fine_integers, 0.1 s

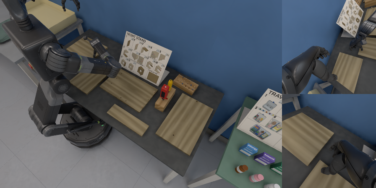R 376 112 80, -30 25 -92, 90 39 -19, 48, tips 15 4 125, 15 90 125, 6 43 74, -10 40 66, -21 39 60. L 364 296 413, -9 5 -99, -88 46 11, 79, tips 15 0 124, 21 -93 126, 4 -94 125, -12 -94 122, -28 -97 106. Base. Camera -107 -928 1050, 40 40 -83, 71 -70 0
37583,11227,8023,-15450,-22716,-518,4799,1501,364,12467,1506,8996,12545,604,4331,7438,-1000,4040,6607,-2095,3930,5953,36406,29590,41345,15926,-26425,-1411,7872,1532,-4,12444,2098,-9342,12554,405,-9410,12525,-1246,-9434,12159,-2813,-9675,10610,0,0,0

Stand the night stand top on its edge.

38046,12037,7626,-15432,-22717,-546,3443,1501,1464,12467,1506,7896,12545,653,4274,7512,-1005,4049,6590,-2149,3908,5891,36591,33013,36844,13328,-27031,-2091,5842,1532,-1204,12444,2098,-8242,12554,405,-8210,12525,-1246,-8234,12159,-2713,-8975,10910,4,-6,-4
